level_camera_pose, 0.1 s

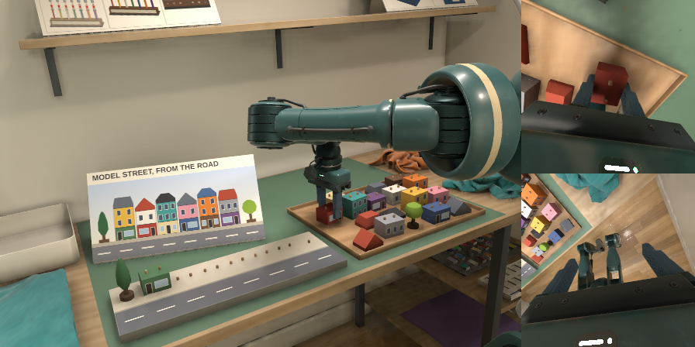R 722 192 1034, -12 99 -1, 99 12 4, 110. L 148 475 1044, 0 100 0, -60 0 80, 43. Base. Camera 1290, -2 32 95, 100 7 0
R680548508488599499599512504110 L537619511500600500440500580043 B500500500

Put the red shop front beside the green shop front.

L537609511500600500441500581033
